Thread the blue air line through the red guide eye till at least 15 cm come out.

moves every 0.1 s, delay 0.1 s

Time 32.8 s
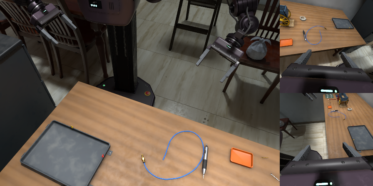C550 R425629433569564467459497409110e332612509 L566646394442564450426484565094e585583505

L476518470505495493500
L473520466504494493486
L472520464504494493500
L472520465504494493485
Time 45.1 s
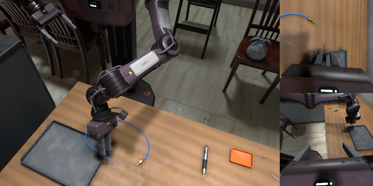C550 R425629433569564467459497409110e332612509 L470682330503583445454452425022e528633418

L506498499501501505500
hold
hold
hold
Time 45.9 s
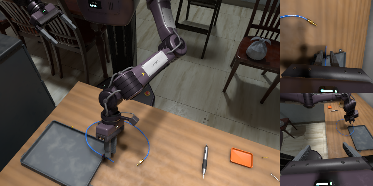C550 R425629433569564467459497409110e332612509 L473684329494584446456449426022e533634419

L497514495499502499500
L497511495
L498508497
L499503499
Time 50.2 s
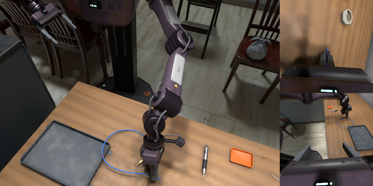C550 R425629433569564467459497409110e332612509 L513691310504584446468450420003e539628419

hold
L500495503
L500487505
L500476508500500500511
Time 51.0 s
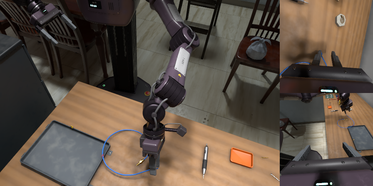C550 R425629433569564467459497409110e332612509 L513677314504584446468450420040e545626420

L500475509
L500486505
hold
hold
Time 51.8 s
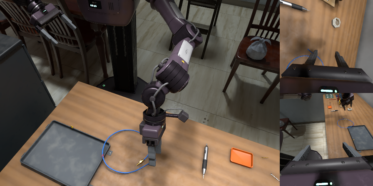C550 R425629433569564467459497409110e332612509 L512666318504584447468450419059e546623419

hold
L500499502
hold
hold
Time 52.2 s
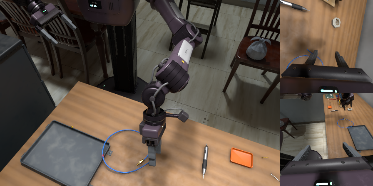C550 R425629433569564467459497409110e332612509 L512666318504584447468450419059e546623419

L500499501
hold
hold
hold
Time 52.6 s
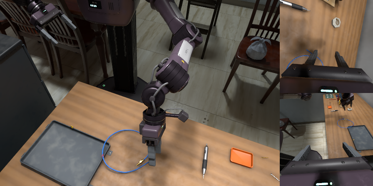C550 R425629433569564467459497409110e332612509 L512666318504584447468450419059e546623419

hold
hold
hold
hold
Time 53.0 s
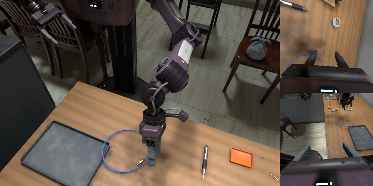C550 R425629433569564467459497409110e332612509 L512666318504584447468450419059e546623419

hold
hold
hold
hold
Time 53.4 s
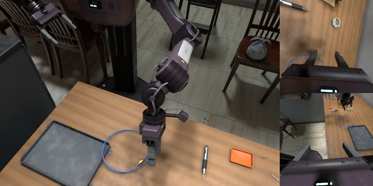C550 R425629433569564467459497409110e332612509 L512666318504584447468450419059e546623419

hold
hold
hold
hold
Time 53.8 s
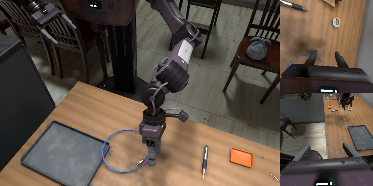C550 R425629433569564467459497409110e332612509 L512666318504584447468450419059e546623419

done
